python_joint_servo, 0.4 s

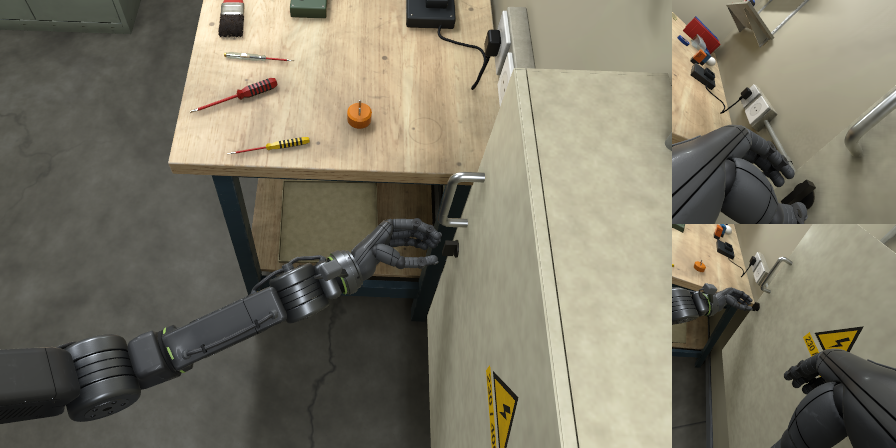R joints -3 137 29 144 -83 50 -100, 371 -178 1245, 0 0 -100, 100 0 0, 81, tips 13 -10 103, 18 89 104, 3 90 105, -11 90 102, -24 88 86. L joints 31 -6 -18 67 -21 -8 115, 713 -7 1078, 60 -80 2, -80 -61 0, 24, tips 12 -21 104, 18 -57 105, 3 -58 105, -10 -57 102, -23 -58 91. Torso joints 833. Camera 329 -222 1883, 33 36 -87, 74 -67 0
right.servo_j([-0.047, 2.398, 0.509, 2.514, -1.457, 0.879, -1.751])
right.gripper.move(0.081)
right.move_thumb(0.013, -0.010, 0.103)
right.move_index(0.018, 0.089, 0.104)
right.move_middle(0.003, 0.090, 0.105)
right.move_ring(-0.011, 0.090, 0.102)
right.move_little(-0.024, 0.088, 0.086)
left.servo_j([0.541, -0.107, -0.314, 1.178, -0.361, -0.141, 2.010])
left.gripper.move(0.024)
left.move_thumb(0.012, -0.021, 0.104)
left.move_index(0.018, -0.057, 0.105)
left.move_middle(0.003, -0.058, 0.105)
left.move_ring(-0.010, -0.057, 0.102)
left.move_little(-0.023, -0.058, 0.091)
torso.move(0.833)

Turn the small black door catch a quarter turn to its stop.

right.servo_j([-0.047, 2.398, 0.508, 2.516, -1.459, 0.878, -1.749])
left.servo_j([0.615, -0.144, -0.305, 1.067, -0.510, -0.118, 2.148])
left.gripper.move(0.012)
left.move_thumb(0.012, -0.027, 0.104)
left.move_index(0.018, -0.049, 0.105)
left.move_middle(0.003, -0.051, 0.105)
left.move_ring(-0.010, -0.049, 0.102)
left.move_little(-0.023, -0.051, 0.091)
